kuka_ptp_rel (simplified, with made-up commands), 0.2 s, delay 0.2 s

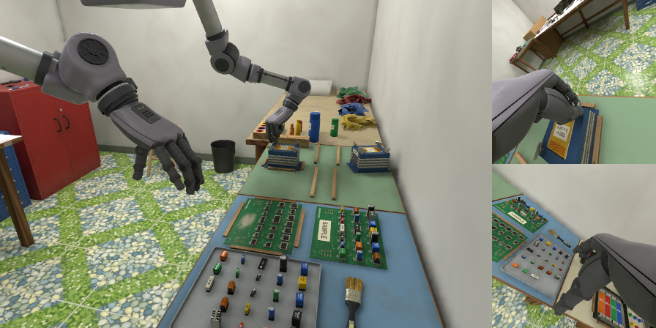R joints -67 54 136 -18 -39 67, 220 -351 1069, 0 -1 -100, 100 0 0, 96, tips 15 -12 123, 26 105 124, 5 106 125, -16 106 122, -40 102 103. L joints 3 26 68 45 -106 -152, 268 439 876, 1 -1 -100, 79 62 0, 0, tips 20 -40 124, 22 -60 127, 5 -45 121, -12 -43 56, -28 -40 51. Torso joints 686. Base. Camera 497 -810 1316, -25 88 -40, 96 27 -2

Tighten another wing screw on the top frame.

R: PTP_REL {A1 -0.06, A2 0.20, A3 -0.04, A4 -0.14, A5 0.01, A6 0.30}
L: GRIP(0.5)
L: SET_thumb({thumb_x -1.1, thumb_y 1.1, thumb_z 1.0})
L: SET_middle({middle_x 0.0, middle_y 3.8, middle_z -2.7})
